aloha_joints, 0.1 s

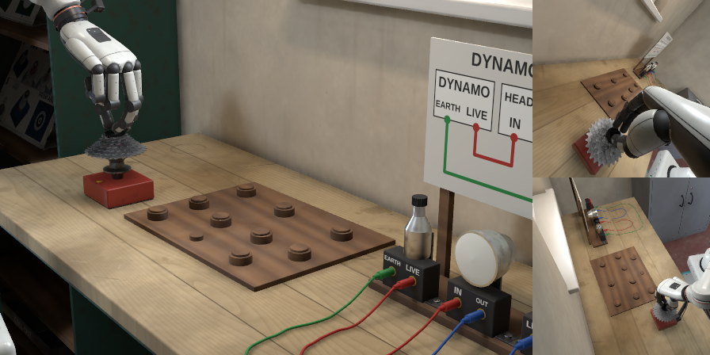R joints -51 11 91 -71 113 76, 468 296 156, -2 -1 -100, 51 -86 0, 12, tips 21 50 177, 33 83 178, 9 83 178, -14 57 94, -31 55 85. Torso joints 361. Camera 16 -1311 581, 41 86 -31, 90 -43 -1
[-0.887, 0.197, 1.597, -1.234, 1.967, 1.328, 0.09, 0.021, 0.050, 0.177, 0.033, 0.083, 0.178, 0.009, 0.083, 0.178, -0.014, 0.057, 0.094, -0.031, 0.055, 0.085, 0.361]

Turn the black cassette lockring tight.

[-0.886, 0.049, 1.770, -1.137, 1.626, 1.213, 0.09, 0.021, 0.050, 0.177, 0.033, 0.083, 0.178, 0.009, 0.083, 0.178, -0.014, 0.057, 0.094, -0.030, 0.055, 0.085, 0.361]
